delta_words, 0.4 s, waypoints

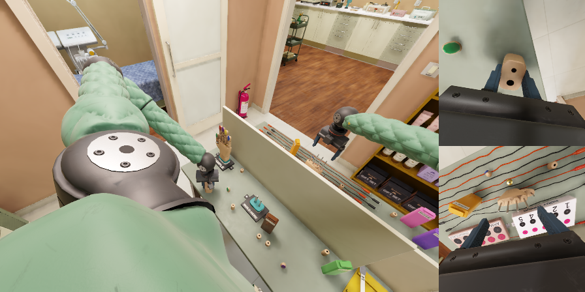R 520 650 579, 0 100 0, 51 0 -86, 98. L -62 830 490, 0 100 0, -100 0 -3, 38. Base. Head 53 46. Camera 1676, 0 73 69, 100 0 0

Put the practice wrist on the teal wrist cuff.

R right 0 L right 2 up 29 near 1 ccw 1 close 38 B500500500 E500500
